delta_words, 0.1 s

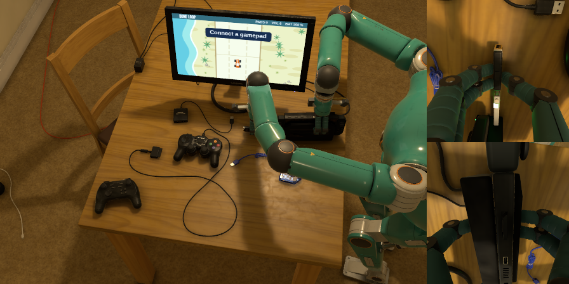R 287 1274 923, 0 100 -1, -3 -1 -100, 48, tips 0 -35 134, 12 30 130, -12 30 130. L 74 1322 946, -1 100 -5, 5 5 100, 5, tips 0 11 145, 12 -11 146, -12 -11 146. Base. Camera 2097, -5 83 56, 100 6 0

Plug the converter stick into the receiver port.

R away 1 tipaway 0 close 15t500514495i500489497m500489497 L right 2 close 5t500480489i500517492m500518491 B500500500
